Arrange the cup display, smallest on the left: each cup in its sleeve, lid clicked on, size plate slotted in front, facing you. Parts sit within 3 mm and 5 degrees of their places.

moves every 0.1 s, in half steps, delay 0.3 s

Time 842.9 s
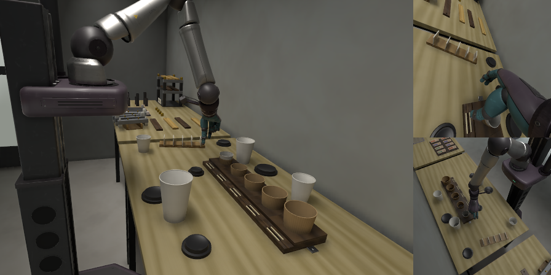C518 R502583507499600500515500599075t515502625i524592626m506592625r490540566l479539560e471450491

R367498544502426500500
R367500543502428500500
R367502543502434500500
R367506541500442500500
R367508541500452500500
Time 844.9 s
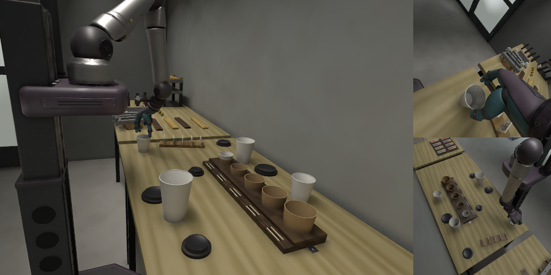C518 R433588530500600499426501567075t515502625i524592626m506592625r490540566l479539560e445449511

R498530498t500503500i500499500m500498500r500501500l500500499
R497528496t500503500i500497500m500496500r500500501l500500501
R500524498t500504500i500491500m500495500
R499516496t500504500i500497500m500495500
R500510498t500504500i500497500m500495500
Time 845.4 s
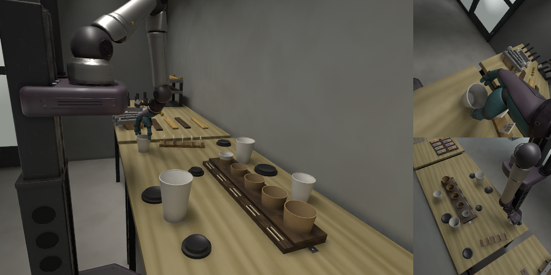C518 R433592530500600500426500567071t515504625i524591626m506590625r490540566l478539559e446453513

Rt500504500i500498500m500497500
Rt500502500i500499500r500500499l501500499
R499490496t500506500i500497500m500497500r500500497l501500497
R503480495e491484493
R518466487t500507499i500496499m500496499r500500497l501500497e495474483
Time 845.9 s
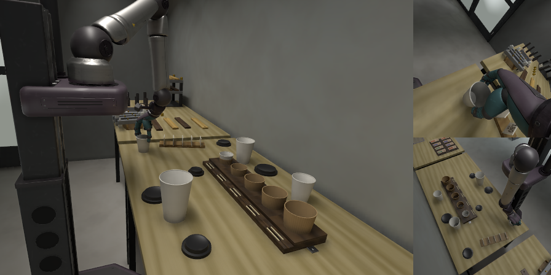C518 R433595530500600500426500567060t515509625i524584626m506584626r490540566l478539560e448456514

R539460478500502502500m500495499r500500497l501500497e504468475
R569458463500508502500t500507500i500496500
R597460449500516500500r500500497l500500498
R616466436502528500500t500506500i499498500l500501498
R625470430502538498500t500505500m500497500r500501498l500501499
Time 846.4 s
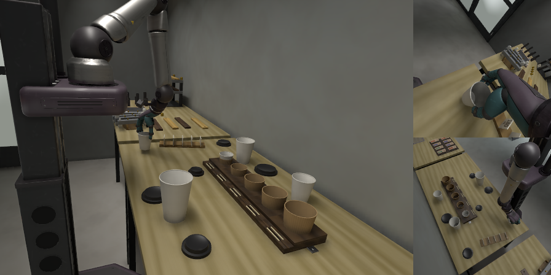C518 R436590528500600500426500568058t515510624i524583625m506583625r490540562l479539556e447452512

R627474428502550498500t500506500m500496500l500501499
R627476428500556498500r500502499
R628478426500562498500
R628480424502564498500t500505500i500498500m500497499
R628480424502566498500
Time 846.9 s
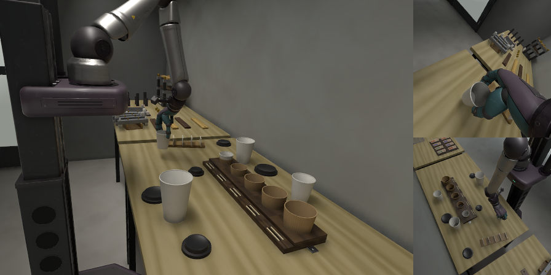C518 R461584516501600501444499583057t515510625i523583625m506582625r490540559l479540553e457448502

R628482424501566496500t500504499r500500501l500500501e539498454
R628482424499566496500t500505500e534500458
R628482424499566496500t500506500
R628484424499566496500t500505500
R628484424499564496500
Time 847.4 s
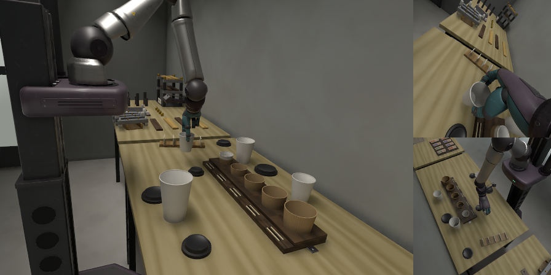C518 R487580501502600501487499599057t515510624i523583625m506582625r490542559l478540554e467446490

R628486424500560498500
R628486426500554498500
R624488426500544498500
R619492429500532498500
R600500440
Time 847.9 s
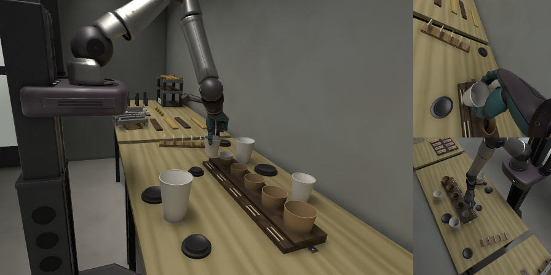C518 R514577486504600499532500595057t515510624i523583625m506582625r490541560l478540554e474447482

R578508454
R546518471
R522522485
R507518495
Re505514507
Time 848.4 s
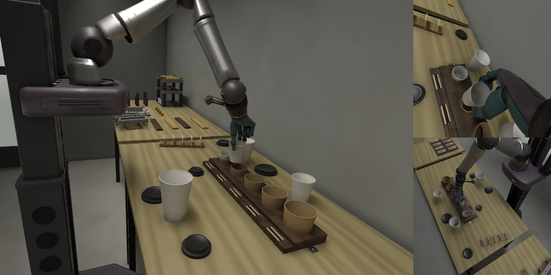C518 R536577473504600498548500588057t515510624i523583625m506582625r490541560l478540554e482452476

R500504498
hold
R498500498
hold
hold
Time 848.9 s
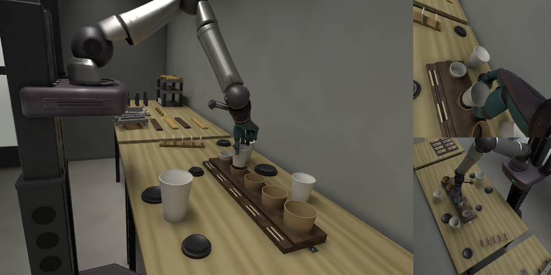C518 R538580472504600498548500588057t515510624i523583625m506582625r490541560l478540554e484456475

hold
hold
R498500500
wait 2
R498508500495500493500
R496518501490500489500
R494532501490500489500
R496540501
R498544498
R500540498
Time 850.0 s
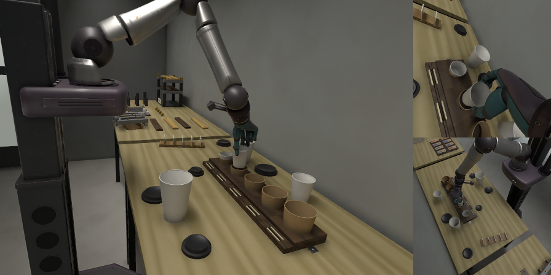C518 R538581472507600496548500588057t515510624i523583625m506582625r490541560l478540554e484456477

R496530499
R494518501500500502500
R498512498503500506500
R503510495506500511500
R507514493508500511500
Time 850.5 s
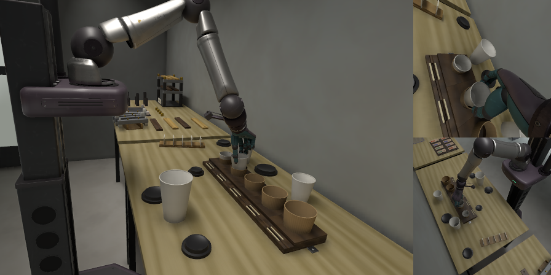C518 R537589472510599493548501588057t515510624i523583625m506582625r490541560l478540554e487462478

R507514493505500509500t501503500i500499500m500498500
R503512495t500501500m500499500
R502508498t500499500i500501500m500501500
Rt500497500i500503500m500503500
Rt500495500i500506500m500506500
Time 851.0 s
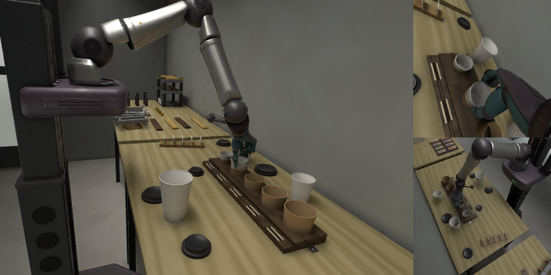C518 R538592472504600496548501588057t515510624i523583625m506582625r490541560l478540554e489465476

Rt500489500i500511500m500512500r500500502l500500502
Rt500491500m500510500r500499504l500499504
Rm500506500r500499505
Rt500499500r500499503l501499503
R498492498r500500502
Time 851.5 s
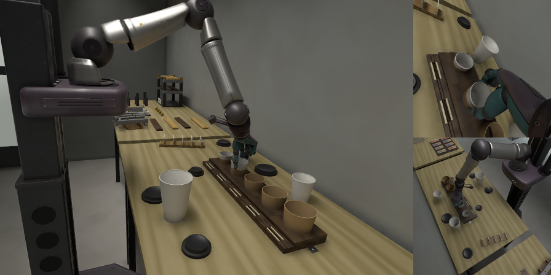C518 R538594472503600497548502588069t515504625i524589625m506589625r490541560l478540555e490467475

R498482498
R498468500r500500501l500500501
R500454498
R511446490500502500500t500498500i500502500m500502500
R529446475502506500500
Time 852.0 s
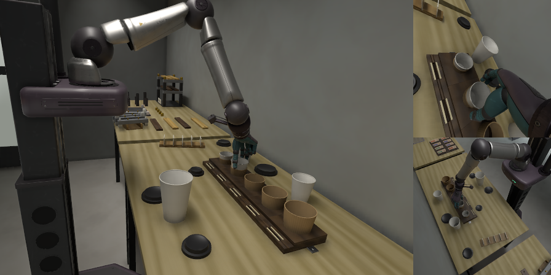C518 R538593472503600497548502588081t515499625i524594625m506595625r490540565l479539559e490466475

R556452459502508502500
R582460439502514502500
R602468426502518502500
R612476422502520502500
R615482420502520502500
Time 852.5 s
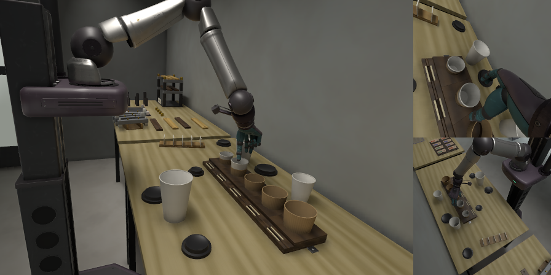C518 R542583469503600497550501586084t515497625i524596625m506596625r490540566l479539560e487460474

R618488421502520502500
R618494421504520501500
R616502424504518499500
R605510431502514500500
R588520442
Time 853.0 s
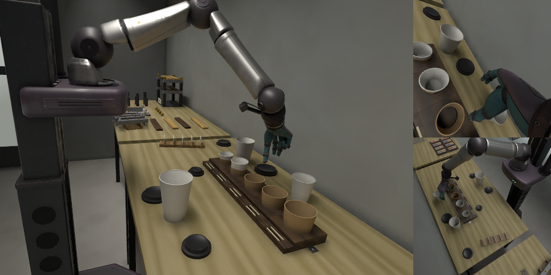C518 R565578454500600499561501579084t515497625i524596625m506596625r490540566l479539560e494468465

R561526460
R535526476
R515522490
R504514497
R500508500
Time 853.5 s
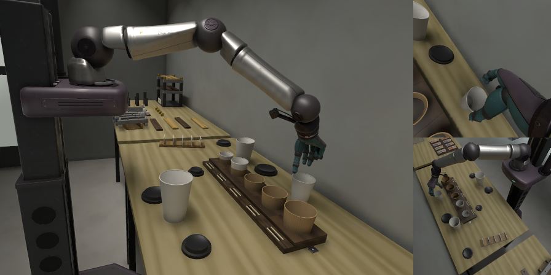C518 R585581441499600500568501573084t515497625i524596625m506596625r490540566l479539560e501486452

hold
hold
hold
R496498501
hold
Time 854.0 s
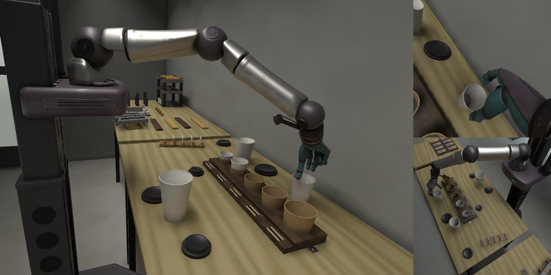C518 R588584439500600500568500573084t515497625i524596625m506596625r490540566l479539560e502490450

R496502501t500502500i500498500m500499500
R496510501t500507501i500496501m500496500r500500498l500500498
R496520501t500501500i500499500m500499500r499500500l501500500
R498526500t500505500i500497500m500497500r500500499l500500499
R498528500t500501499i500497499m500495500r500500501l500500501
R498526500t500502500i500496500r500500501
R498520500t500503500i500495500m500495500
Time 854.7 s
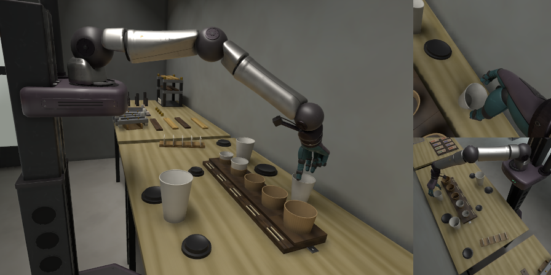C518 R587586439500600500568500573078t515501625i524594626m506594625r490540565l479539559e502491449

R498512500t500504500m500496500
R498506500
Rt500501500m500499500
R498498500t500506500i500497500m500497500r500500498l501500498
R496488501r500500497
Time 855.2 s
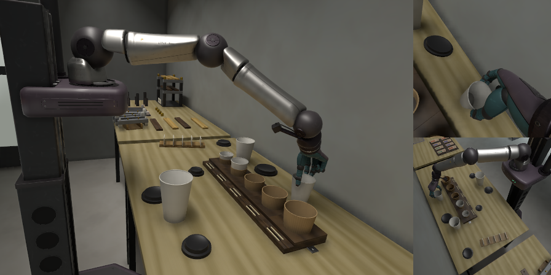C518 R587591439500600500568500573070t515503625i523588625m506588625r490540566l478539559e502495449

R488470500t500508500i500496500m500495500l501500497
R472450502500500498500i500495500r500500497
R448434504t500507500m500494499r500500497l501500497
R417428511500498498500
R393426514498496498500r500500497l500500498
